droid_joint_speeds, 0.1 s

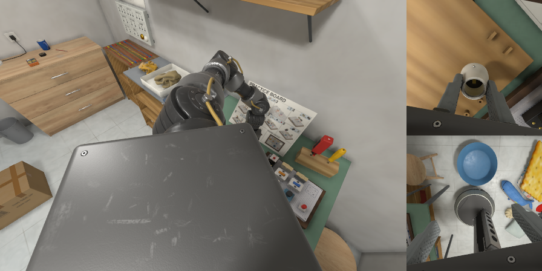R joints 167 61 -135 140 -83 40 -162, 310 -399 545, 0 0 -100, -64 -76 0, 110. L joints 58 67 -97 86 -52 -10 -11, 393 537 90, 0 0 -100, 89 -47 0, 36. Torso joints 935. Base. Head 80 52. Camera 63 75 824, 11 60 -79, 98 -17 0

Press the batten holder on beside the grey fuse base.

[-0.04, -0.03, 0.00, -0.03, 0.02, -0.01, 0.00, 0.00, 0.27, -0.33, 0.24, 0.13, -0.55, -0.10, 0.96, 0.77, -0.001, 0.000, 0.000, 0.00, 0.00, 0.00]
